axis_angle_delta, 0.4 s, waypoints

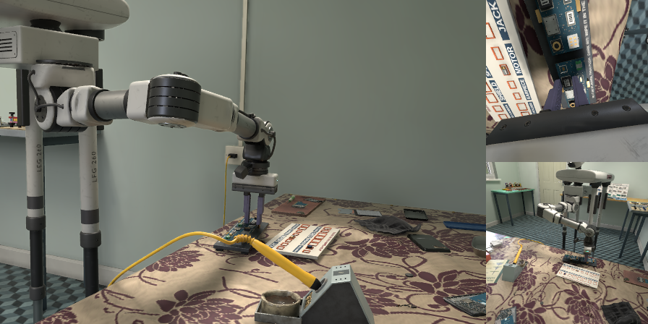R 548 344 42, -2 -1 -100, -92 -38 2, 21. Base. Camera 1211 -631 332, -58 81 -12, 81 59 4

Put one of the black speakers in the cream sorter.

position: 0.0 0.0 0.0; gripper: 1.5
base: 0.0 0.0 0.0
